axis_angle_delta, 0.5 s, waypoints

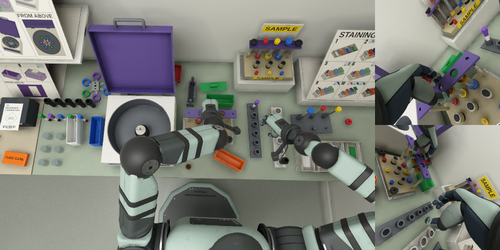R 443 -200 177, 1 1 -100, 90 44 1, 32, tips 13 17 104, 20 61 105, 5 61 105, -8 34 55. L 502 3 151, 1 1 -100, -100 -3 -1, 27, tips 12 -18 104, 19 -58 105, 6 -58 105, -8 -36 46. Base. Camera 228 81 1036, 25 1 -97, 4 -100 0

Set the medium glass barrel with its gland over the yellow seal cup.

right position: 0.0 0.0 0.0; thumb: 0.0 -0.1 0.0; index: 0.0 0.0 0.0; middle: 0.0 0.0 0.0; ring: 0.0 0.0 0.0
left position: 0.0 0.0 -0.6; rotation: -0.69 -0.72 0.05 0.3; gripper: 1.2; thumb: 0.1 -1.7 -0.5; index: 0.0 0.8 -0.1; middle: -0.1 0.9 -0.3; ring: 0.0 0.0 0.0
